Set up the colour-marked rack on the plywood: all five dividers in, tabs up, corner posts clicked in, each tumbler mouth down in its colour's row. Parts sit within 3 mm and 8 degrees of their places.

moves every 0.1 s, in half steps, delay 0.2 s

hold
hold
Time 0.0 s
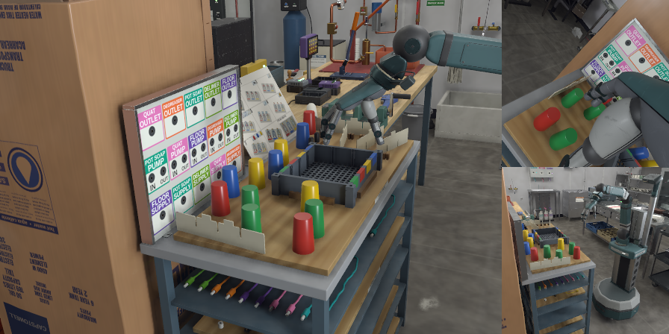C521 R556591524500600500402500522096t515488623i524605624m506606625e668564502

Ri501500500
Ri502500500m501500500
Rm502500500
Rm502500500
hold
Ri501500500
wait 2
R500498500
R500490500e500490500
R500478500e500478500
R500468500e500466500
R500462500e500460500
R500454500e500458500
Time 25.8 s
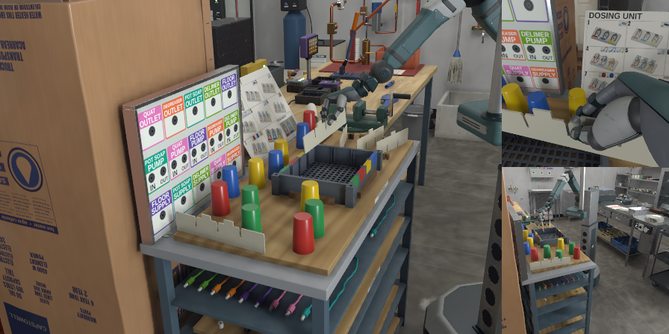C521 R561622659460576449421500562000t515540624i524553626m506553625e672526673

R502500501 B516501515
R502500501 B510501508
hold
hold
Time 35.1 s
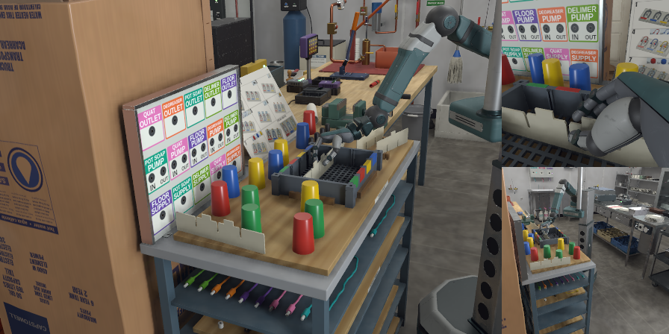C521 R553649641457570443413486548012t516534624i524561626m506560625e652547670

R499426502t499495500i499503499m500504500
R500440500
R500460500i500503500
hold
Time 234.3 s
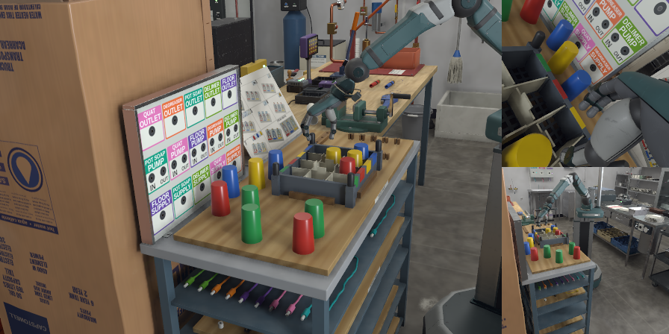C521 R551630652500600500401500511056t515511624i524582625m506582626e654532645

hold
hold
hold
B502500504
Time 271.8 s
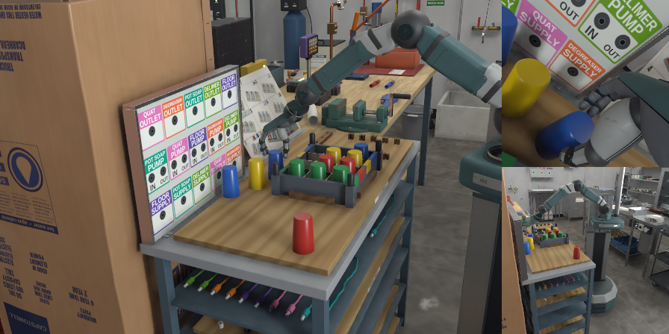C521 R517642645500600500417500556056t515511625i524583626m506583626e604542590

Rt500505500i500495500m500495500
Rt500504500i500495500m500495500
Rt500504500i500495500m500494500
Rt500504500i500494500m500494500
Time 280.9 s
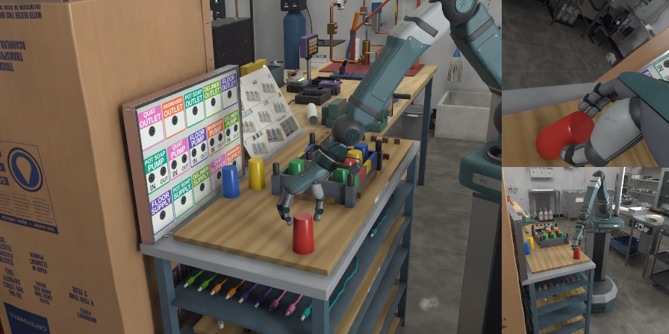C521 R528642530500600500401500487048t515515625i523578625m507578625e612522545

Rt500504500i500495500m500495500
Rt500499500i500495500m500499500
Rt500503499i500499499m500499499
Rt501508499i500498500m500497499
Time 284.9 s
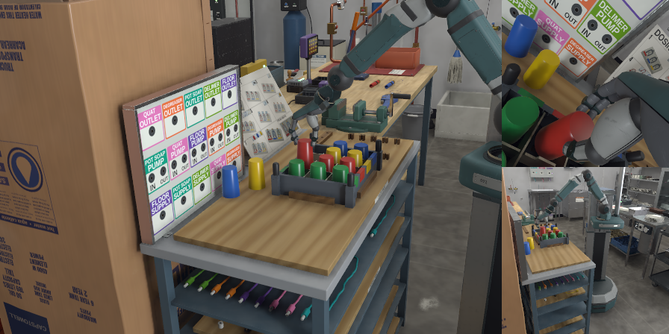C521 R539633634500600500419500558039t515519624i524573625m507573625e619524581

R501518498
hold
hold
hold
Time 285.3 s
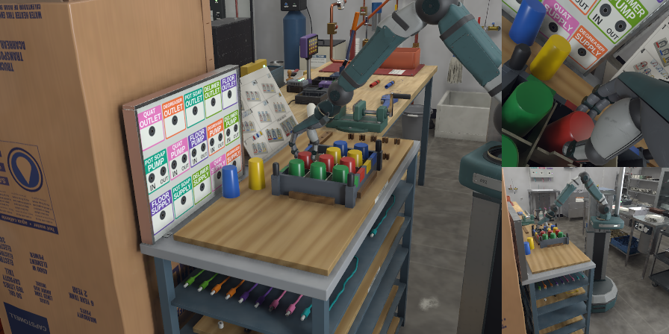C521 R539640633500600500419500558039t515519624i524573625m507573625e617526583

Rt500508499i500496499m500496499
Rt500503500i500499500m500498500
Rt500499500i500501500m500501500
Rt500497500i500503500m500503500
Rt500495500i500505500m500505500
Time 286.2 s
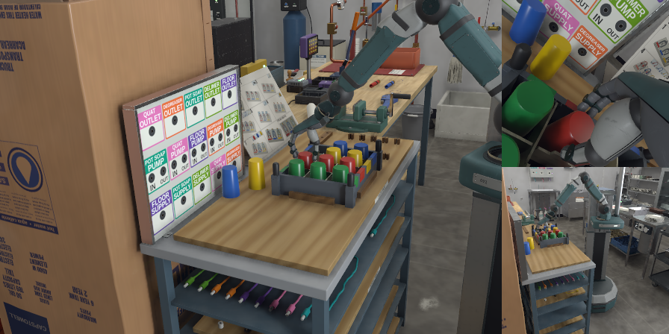C521 R539640633500600500419500558052t515513625i524580625m507580626e617526583

R496472501
R485448499500498500500t500498500i500503500m500502500
R451444494500494500500
R417456489500490500500i500502500
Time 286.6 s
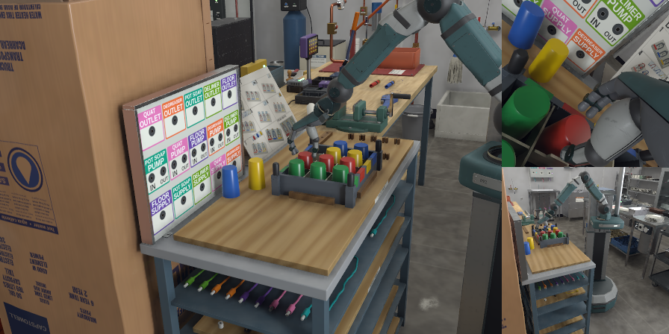C521 R538635633500600500418500558053t515513625i524581625m507581626e618525581

R396478488500488500500
R391492486500488500500
R393504485499490502500
R398516484499490502500
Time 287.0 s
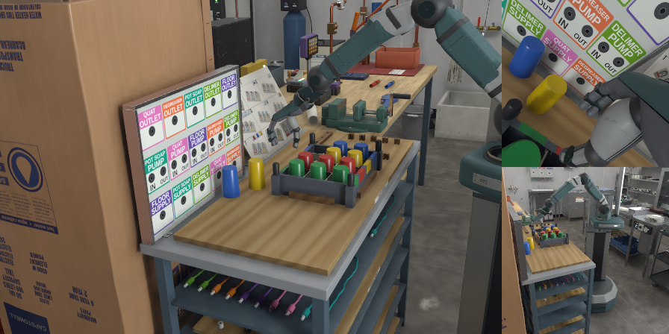C521 R518629631501600500414501551057t515511625i524583625m507583626e610531581

R422532488501492503500
R451540494
R479526495499498502500
hold
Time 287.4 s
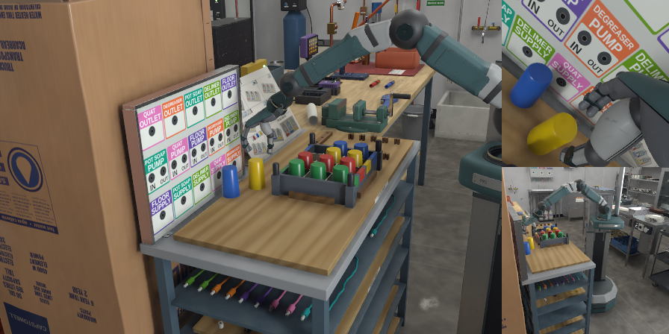C521 R501634629500600500411500546057t515511625i524583625m507583626e599543583

hold
R500500500
R500504500
R500514500
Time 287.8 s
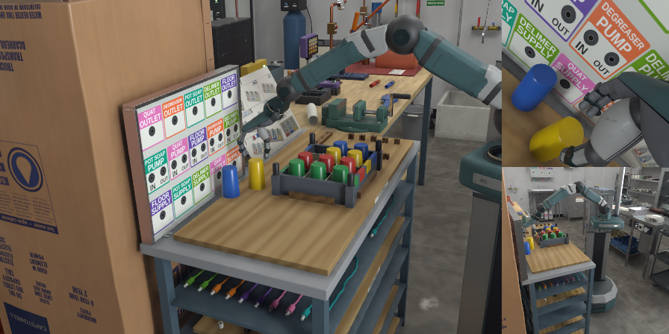C521 R500635629500600500411500546057t515511625i524583625m507583626e598544583

R500524500
R500530500
R500528500
R502516501
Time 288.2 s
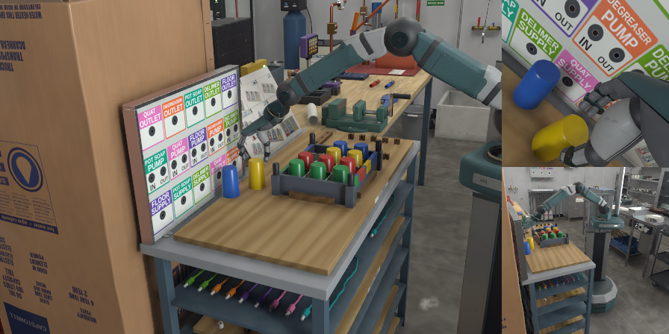C521 R500640629500600500411500546057t515511625i524583625m507583626e597546584

hold
hold
R500500500t500505500i500495500m500495500
hold
Rt500505500i500495500m500495500
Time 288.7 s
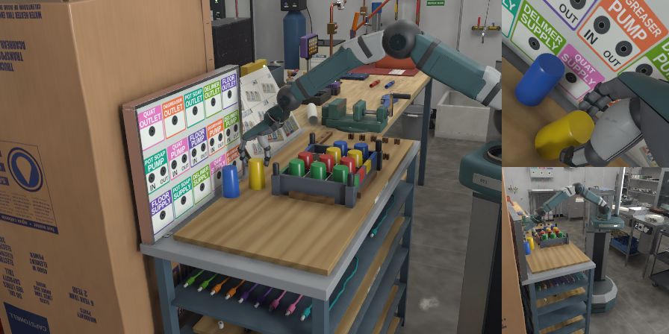C521 R500642629500600500411500546056t515511625i524583625m507582626e597547584

Rt500504500i500495500m500494500
Rt500504500i500495500m500494500
Rt500504500i500495500m500494500
Rt500499500i500495500m500499500
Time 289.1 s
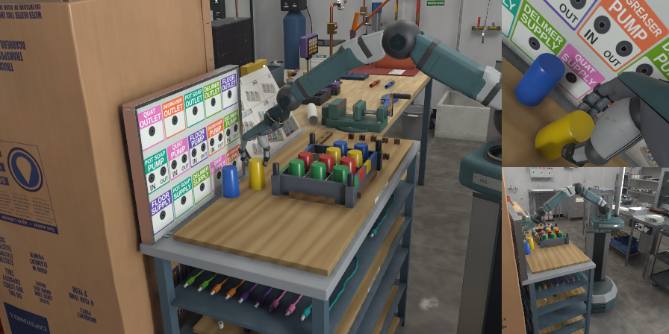C521 R500642629500600500411500546045t515516625i524577625m507576626e597547584

Rt500502499i500499500m500498499
Rt500507499i499499500m500497499
Rt501512498i499497499m500496498
R501494498
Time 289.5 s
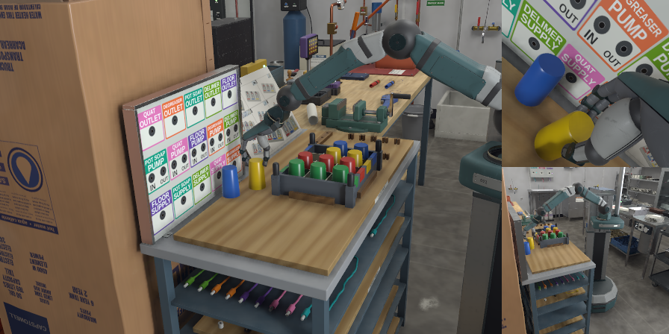C521 R500642629500600500411500546041t515516624i524573626m507573626e597547584

R501468498i500495499m500494499
R504438501
R515412507500500500500t500510499
R530400512500504500500
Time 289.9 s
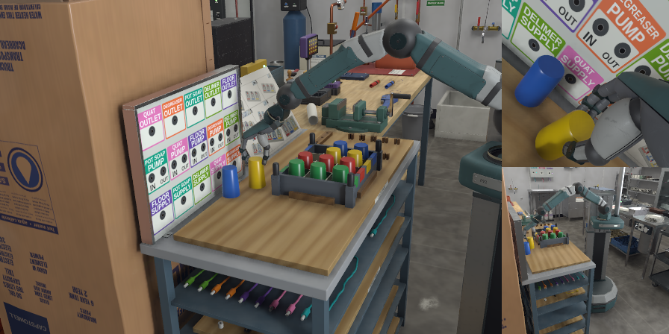C521 R500640629500600500411500546039t515518624i524573625m507573625e597546584

R550408521500506500500t500511498i499494499
R570424530500510500500
R586450539500512500500t501510498
R597472543499514497500
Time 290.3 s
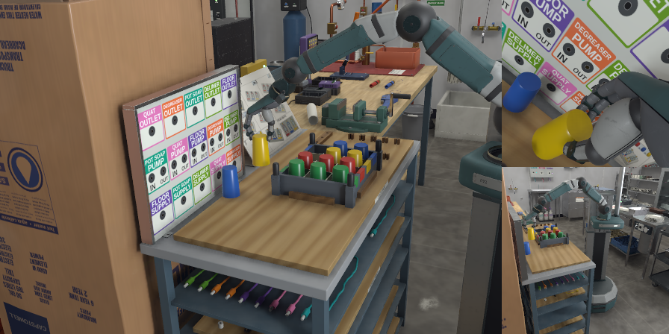C521 R508618632499600500413499549038t515519624i524573625m507571626e609531581

R603488545499516497500
R604498548500518500500
R604512548500518500500
R597524543501516498500
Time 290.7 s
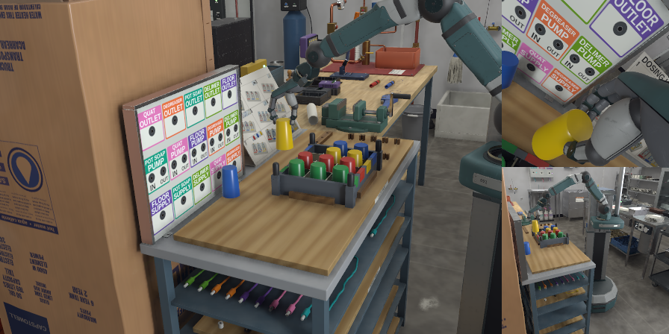C521 R529613641500600500419500558038t515519624i524573625m507571626e622522580

R568538531499512497500
R536546518
R514534509501502498500
hold
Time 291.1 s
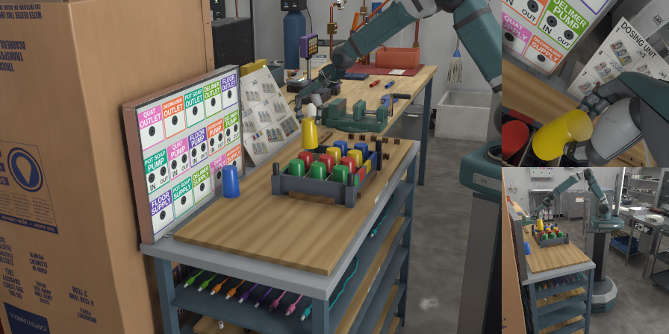C521 R546619648500600500425500567038t515519624i524573625m507571626e626521582

hold
R502498501
hold
hold
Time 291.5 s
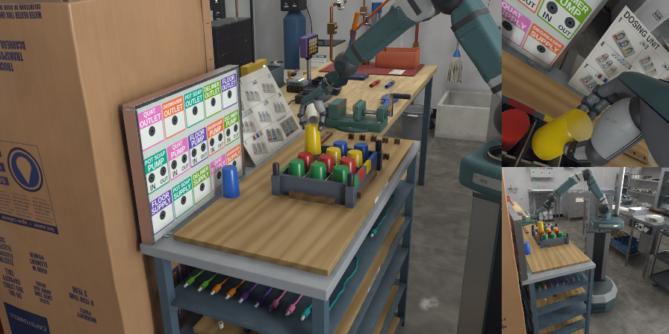C521 R547622649500600500426500567038t515519624i524573625m507571626e626521583

R501524504500502500500
R501550509
R500570506500502500500t502510499
R501574503
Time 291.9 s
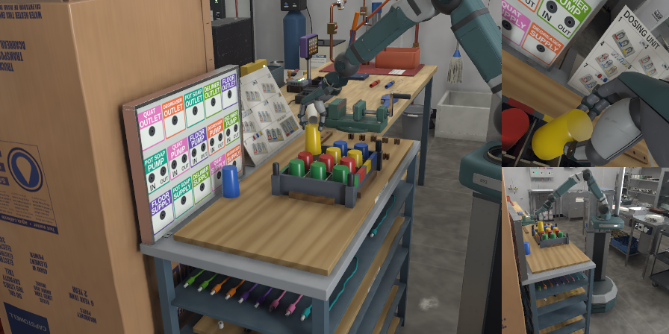C521 R548625649500600500426500567038t515519624i524573625m507571626e624523585

R503560499
R503540499
R501520498
hold
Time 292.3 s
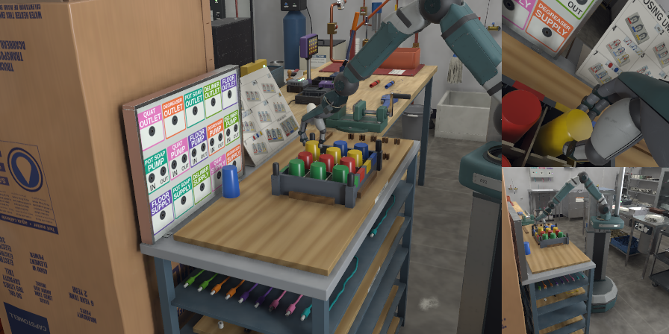C521 R548639650500600500426500568038t515519624i524573625m507571626e620528589

hold
hold
Rt501508499i499495499m500497499
R500502500t500503500i500498500m500499500
Rt500499500i500501500m500501500
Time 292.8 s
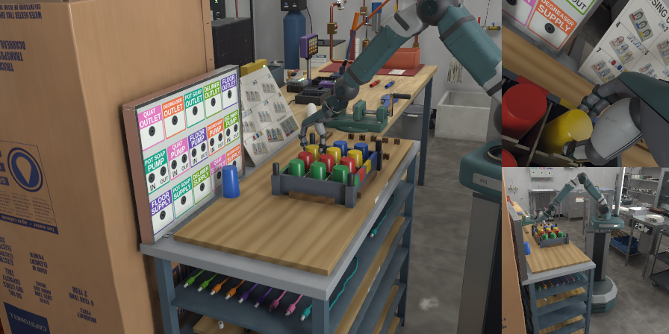C521 R548640650500600500426500568038t516519624i524573625m507571625e620528589

Rt500497500i500504500m500504500
Rt500495500i500506500m500506500
Rt500494500i500506500m500509500
Rt500497500
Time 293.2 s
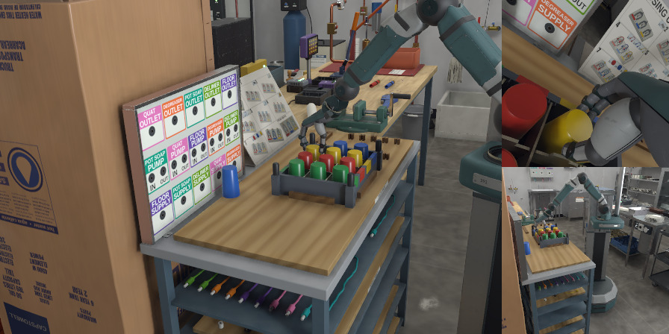C521 R548641650500600500426500568043t515516625i524576625m507573625e619528589

Rm500503500
R498494499t500501500
R496470499
R487446494499500502500t500498500i500502500m500503500
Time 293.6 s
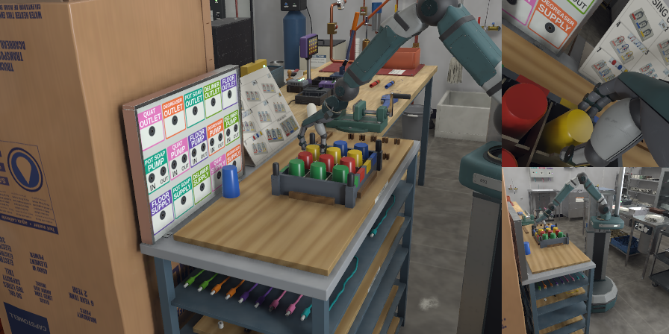C521 R548641650500600500426500568053t515512625i524580625m507580626e620528589

R459444478496504507500t500498500
R427456461492506512500m500502500
R408476454490506516500
R405490451488508517500
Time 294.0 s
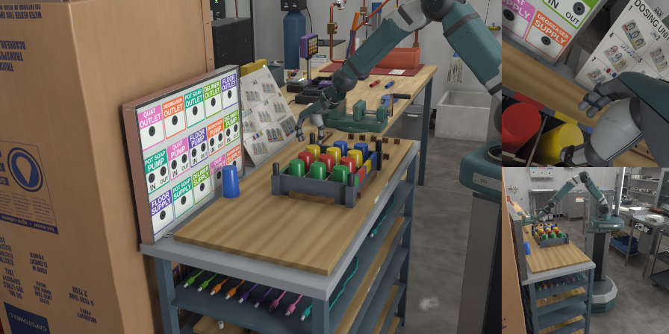C521 R542631647496600498427499569056t515511625i524582625m507583625e620525585

R403498448488508517500
R403500448488508517500
R402502448486508516500
R402502448486508516500
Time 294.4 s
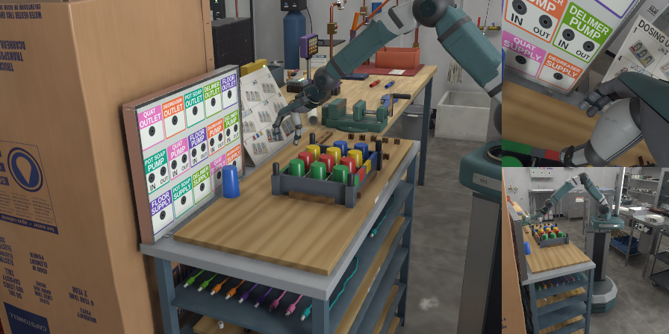C521 R521628636484598490432497573056t515511625i524582625m507583625e611530583

R403500448484508516500
R403502448484508516500
R405510451484508516500
R410518453485508514500
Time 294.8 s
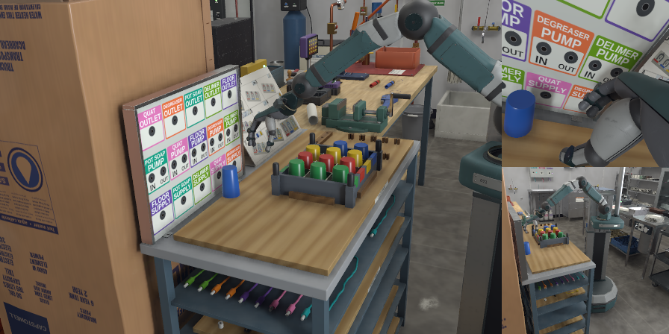C521 R499628626472594480437498577056t515511625i524582625m507583625e602539581

R434530465488506511500
R459540478493504508500
R482528490496502505500
R495510496
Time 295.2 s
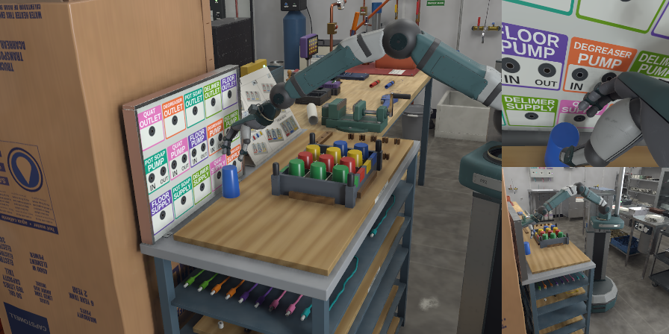C521 R482633617463589473441500581056t515511625i524582625m507583625e593549579

hold
hold
hold
R500514500500500500500
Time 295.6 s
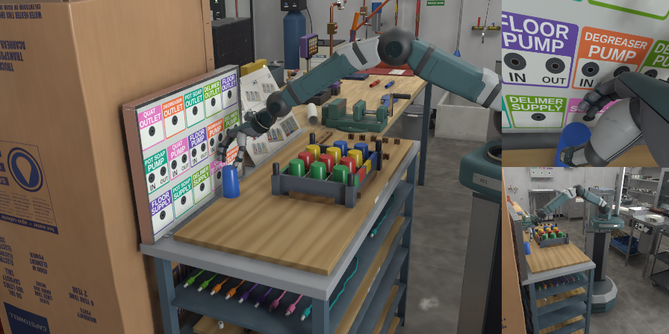C521 R480636616462588473442500581056t515511625i524582625m507583625e592550579

R502528501
R502534501
R500530500
R500518500
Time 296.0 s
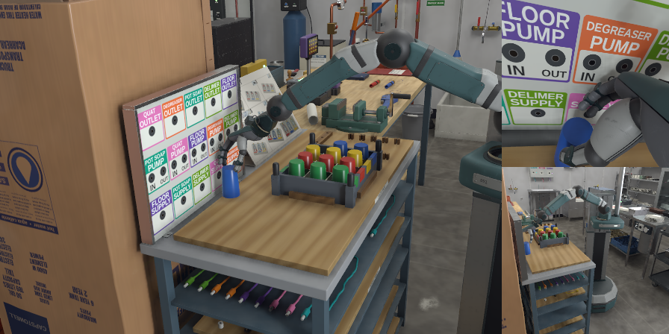C521 R481640616462588473442500581056t515511625i524582625m507583625e592552580

hold
hold
Rt500505500i500495500m500495500
hold
Rt500505500i500495500m500495500
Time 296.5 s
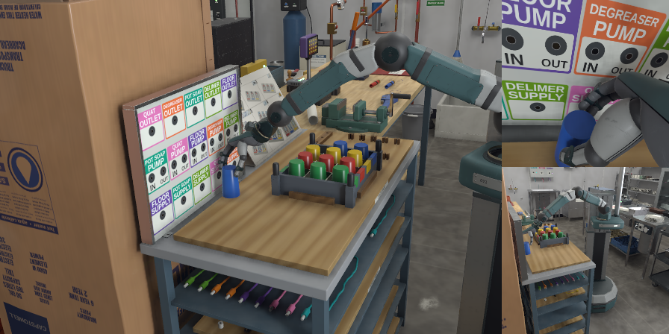C521 R481643616462588473442500581056t515511625i524582625m507583625e591554580

Rt500504500i500495500m500495500
Rt500504500i500495500m500495500
Rt500504500i500495500m500494500
Rt500499500i500495500m500500499
